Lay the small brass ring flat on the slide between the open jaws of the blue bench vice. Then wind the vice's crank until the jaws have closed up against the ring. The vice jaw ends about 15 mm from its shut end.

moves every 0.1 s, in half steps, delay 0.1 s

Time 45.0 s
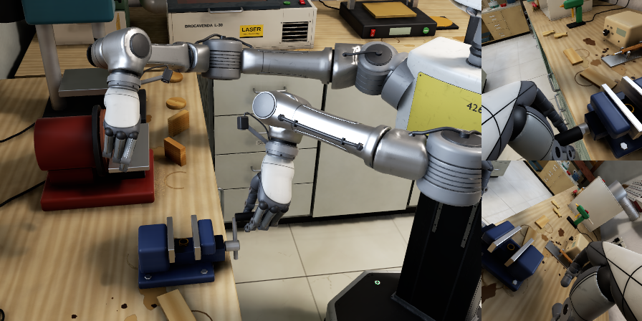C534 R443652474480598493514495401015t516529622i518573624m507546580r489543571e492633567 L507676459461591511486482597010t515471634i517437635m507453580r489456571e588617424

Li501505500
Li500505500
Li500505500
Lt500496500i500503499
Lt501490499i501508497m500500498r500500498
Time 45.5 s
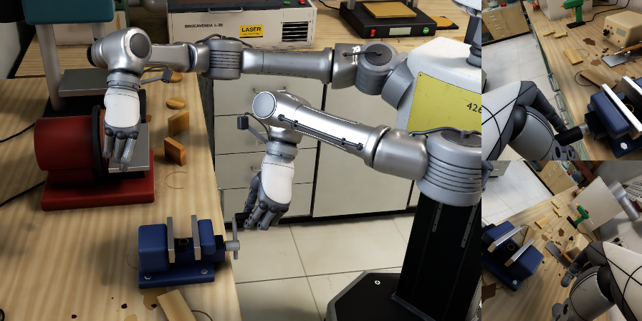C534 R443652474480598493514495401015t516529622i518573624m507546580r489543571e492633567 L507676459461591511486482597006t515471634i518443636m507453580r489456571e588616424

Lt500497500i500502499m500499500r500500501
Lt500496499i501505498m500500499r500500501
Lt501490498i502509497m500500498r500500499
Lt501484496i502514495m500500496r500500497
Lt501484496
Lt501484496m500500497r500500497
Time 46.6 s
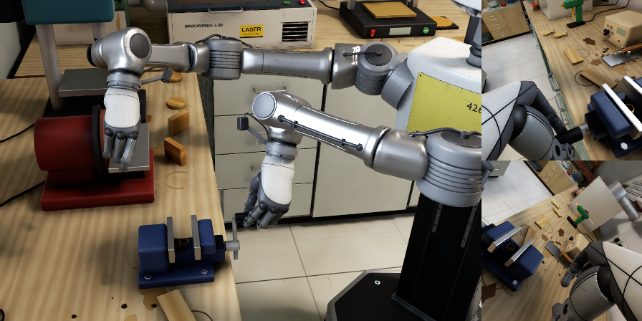C534 R443652474480598493514496401015t516529622i518573624m507546580r489543571e492633567 L507676459461591511486482597003t515469634i518447635m507453573r489456565e588617424

L499516525t501485496m500500497r500499497
L497526535t501485496m500499497r500499498
L497544542t501485496i502510496r500499498
L497566540t501487496r500499499
L500582522t501488497r500499499
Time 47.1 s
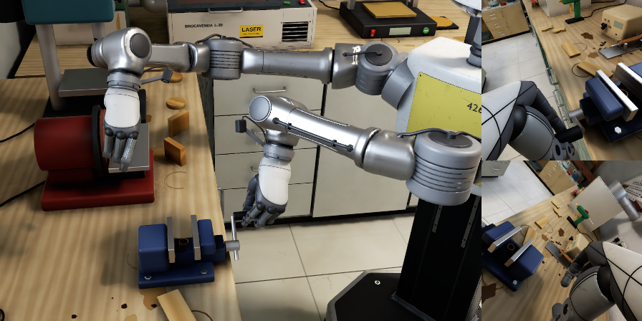C534 R443652474480598493514496401015t516529622i518573624m507546580r489543571e492633567 L506682466461591511486482597000t516467634i519448634m507452568r489454561e584620429

L503588497t501488496
L508580464t501487497i502509496
L511566433t501486496i501506497
L514540409t502484496i500503499
R506496496502500501500 L517506391t502482496i500504498
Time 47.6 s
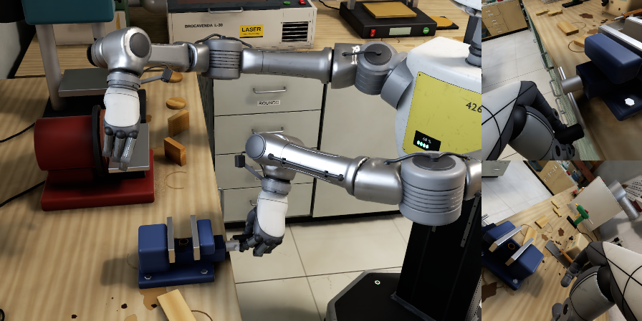C534 R443652475480598492514495401015t516529622i518573624m507546580r489543571e492633567 L506704464461592511487483598000t515470634i522458631m507451567r489454560e584632429

R509496495 L521472397t501485497i500509496
L517442412t501487497i502514493
L511418444t501486496i502512494
R502496507 L507406472t501484496e519458479
L504404501t501487497i501511495
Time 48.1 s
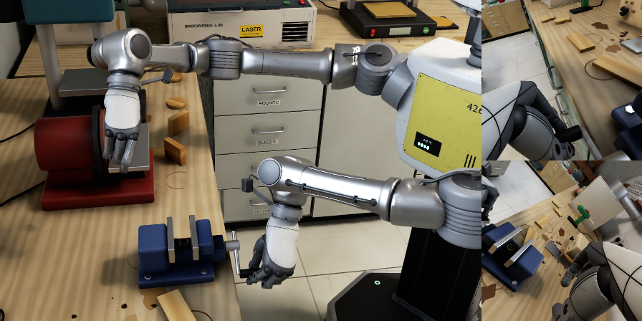C534 R443652474480598493514496401015t516529622i518573624m507546580r489543571e492633567 L509695439461591510486483597000t516467634i521452633m507451568r489454560e595624412

L500408528t500490497i501513494
R504498500 L495424552t500489497
L492442570t500487497i502510495
R504496500 L491468583t500486496
L490498591t500485496
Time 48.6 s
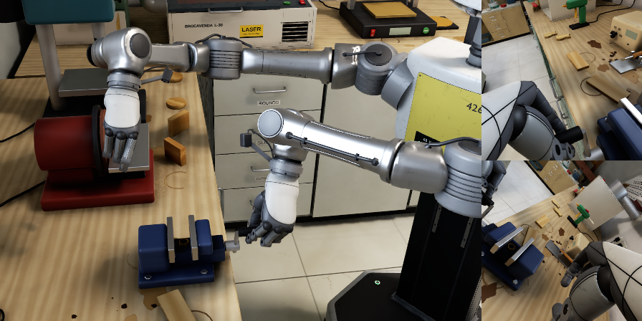C534 R443652474480598493514496401015t516529622i518573624m507546580r489543571e492633567 L508677449461591510486483597000t515469635i519453633m507451568r489454560e592616418

L492528587t500487497i503514494
R504498501 L494552575t499490497
L498574549t499490497
L501588524t498491497
L506590491t498491498i503515493
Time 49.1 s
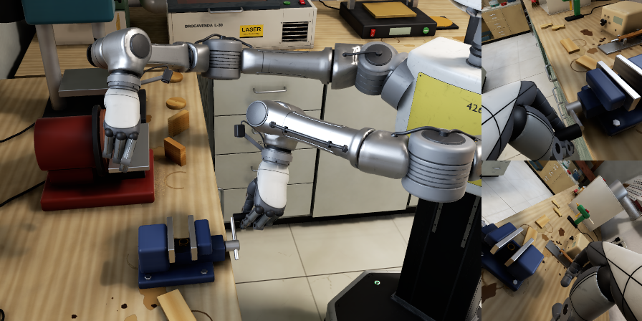C534 R443652474480598493514496401015t516529622i518573624m507546580r489543571e492633567 L505689468461591511485482597000t516465634i519453633m507451567r489454560e583624432

L509582461t498490498i503515493e507558477
L512562432t498486496i502511494
L517538408t499481495i501505497
R506496496 L519502391t503476494i500499500
R508494497 L520468394t502479495i500504498
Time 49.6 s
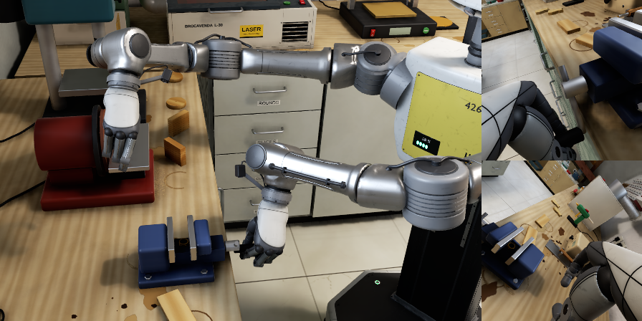C534 R443652475480598493514496401015t516529622i518573624m507546580r489543571e492633566 L507707455461592510486484598000t515471635i520457631m507451568r489454560e588632422

L518438417t501484496i502511494
L512418447t500488497i502513494
R502498507 L506408479t500489497i500513494
L502404505t500488497i502513493
L498414532t500489498i502513494
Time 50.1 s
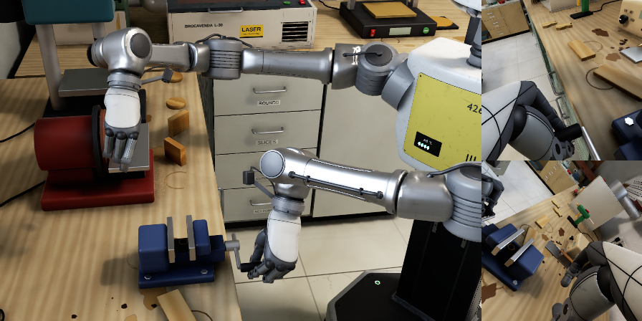C534 R443652474480598493514496401015t516529622i518573624m507546580r489543571e492633567 L510691439461591511486483597000t516465634i520452633m507451568r489454560e595622413

L494426558t500487497
R504496501 L492448576t500487497i502512494
L490472586t500486496
L491504589t500485496
L490532584t499486497
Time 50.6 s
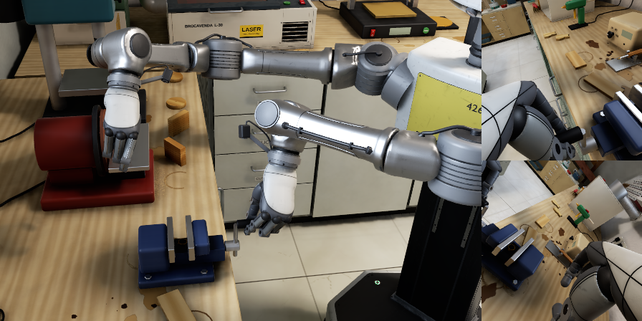C534 R443652474480598493514496401015t516529622i518573624m507546580r489543571e492633567 L507676455461591510485483597001t515468635i520451634m507451568r489454560e590614422

L494558569t499488497
R504498501 L499578547t499489497e475562531
L502588516t498491497i502516492
L505592487t498492498i503517491
L509580454t498490497
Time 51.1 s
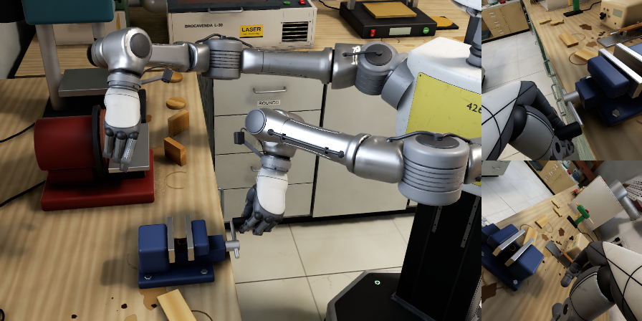C534 R443652474480598493514496401015t516529622i518573624m507546580r489543571e492633567 L505692469461591511486482597000t516466634i520454632m507451567r489454560e583624432

L514562426t498487497
R505496498 L518530406t502479495i500502500
R506496496 L520496390t503476494
L521462398t502479495
L515436418t501484496i500512494
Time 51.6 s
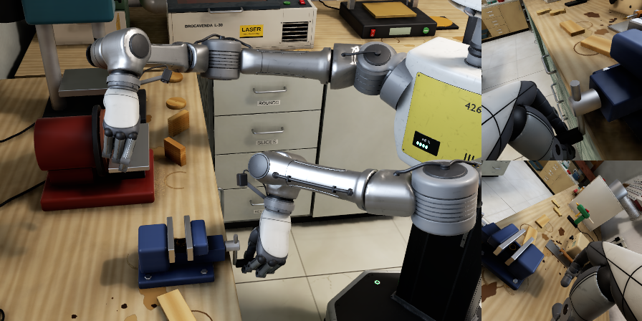C534 R443652474480598493514496401015t516529622i518573624m507546580r489543571e492633567 L508706452461592510486483598001t515469635i521452633m507451568r489454560e588631421

L510418452t501487497
R502496507 L507408481t500490497i500514493
L501408509t500490498i502515493
L498414533500500500500t500490497
R504498500 L495430556t500488497
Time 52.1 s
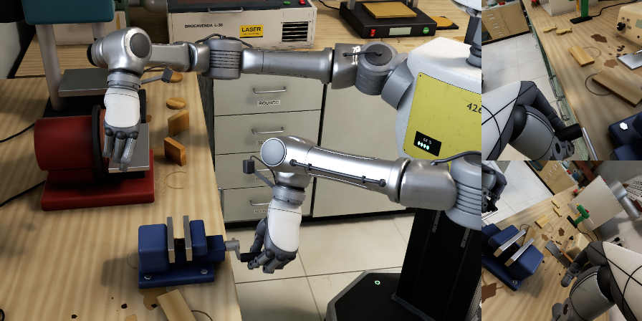C534 R443652474480598493514496401015t516529622i518573624m507546580r489543571e492633567 L509686441461591511486482597000t516466634i520454632m507451568r489454560e595618413

L492448574t500485496i502511494
L490478586t500484496
R504496501 L490508591t500485496
L492536581t500487497
L495560567t499489497i502515493
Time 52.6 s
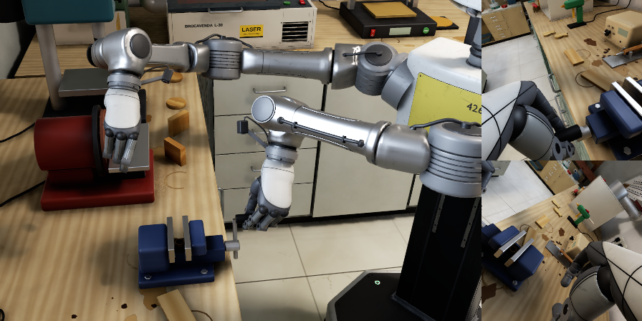C534 R443652474480598493514496401015t516529622i518573624m507546580r489543571e492633567 L506678460461591510485483597000t516466634i520452633m507451568r489454560e587613426

L498580542t499490498
R504498500 L502590512t498491498e488566508
L507584483t498491498i502516492
L511572457t499488497i503515492
L513552445t499486496i502512493
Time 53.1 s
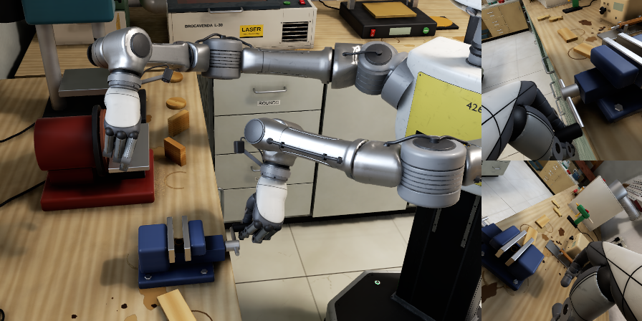C534 R443652475480598493514496401015t516529622i518573624m507546580r489543571e492633567 L505699467461591511486483597000t515470635i521459630m507451567r489454560e583628431

R505496498 L513530441t500481495i502507495
R506494496 L513510445t503477494i500499500
L512496458t503476495i500499501
L510492476t502482496i501505498
R504496506 L506492491t501485496i502511494
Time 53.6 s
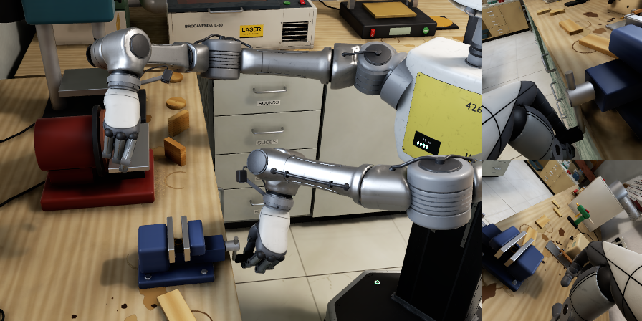C534 R443652474480598493514496401015t516529622i518573624m507546580r489543571e492633566 L507706457461591510486483598000t515468635i520454632m507451568r489454560e586630425

Lt501485496i503513494
R503498503 L504492500t500485496
Lt500486496
L506492490t500486496
L507492477t500486496
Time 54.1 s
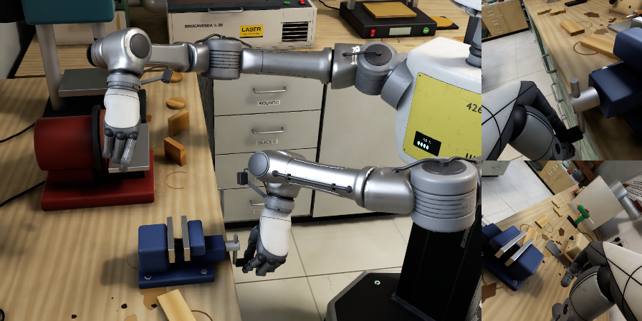C534 R443652474480598493514496401015t516529622i518573624m507546580r489543571e492633567 L507706456461591510486483598000t515468635i519452633m507451568r489454560e587630424

L508490475t500485496i503513493
Lt500484496i503513493
Lt500483496
R506496502 Lt500484496i503513493
Lt500484496
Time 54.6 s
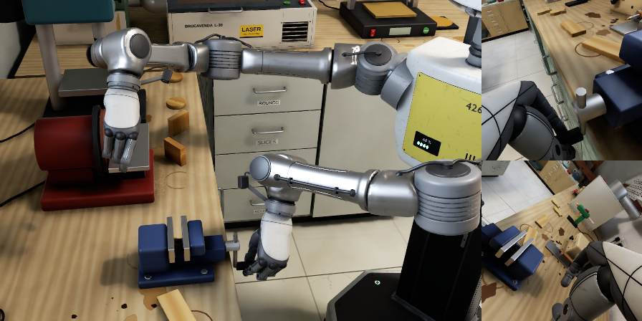C534 R443652474480598493514496401015t516529622i518573624m507546580r489543571e492633567 L507707453461591510486483598001t515470635i520455632m507451568r489454560e588630423

R504496500 L506488490t500484496
L507486483t499484496
L507486481t499484496
Lt502478495i501507497
Lt502477495
